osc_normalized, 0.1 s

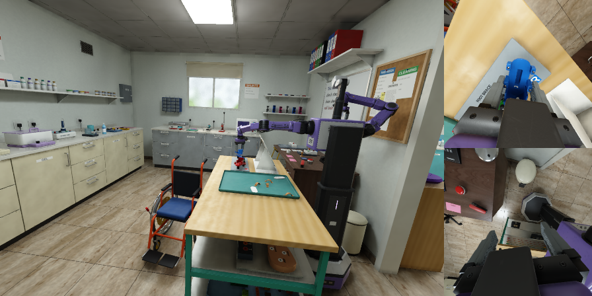R 360 -200 461, 0 0 -100, -94 -35 0, 94. L 372 717 102, 1 0 -100, 48 -88 0, 56. Base. Camera -1460 781 523, 97 6 -22, 7 -100 5

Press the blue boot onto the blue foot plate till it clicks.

[0.000, 0.000, 0.000, 0.000, 0.000, 0.000, -1.00, 0.003, -0.001, -0.018, 0.000, 0.000, 0.007, 0.02, 0.000, 0.000, 0.000]
